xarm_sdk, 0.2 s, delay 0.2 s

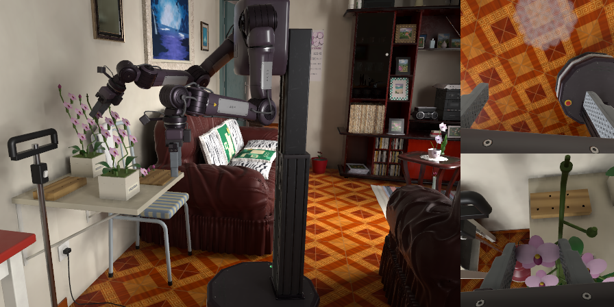R 676 46 366, 63 -15 -76, -25 -97 -1, 47. L 340 439 253, 0 0 -100, 0 -100 0, 110. Base. Camera 246 1493 542, -6 -97 -23, -100 6 0
right.set_servo_cartesian([675.8, 46.4, 366.4, -178.9, -40.1, -15.4])
right.set_gripper_position(367)
left.set_servo_cartesian([340.0, 439.4, 253.1, 179.9, 0.0, 0.0])
left.set_gripper_position(850)
base.move(0.0, 0.0, 0.0)

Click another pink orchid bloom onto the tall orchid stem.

right.set_servo_cartesian([677.5, 45.3, 355.4, -179.1, -39.2, -15.3])
right.set_gripper_position(318)
left.set_servo_cartesian([342.0, 439.9, 252.4, 179.9, 0.1, 0.0])
base.move(0.0, 0.1, 0.0)
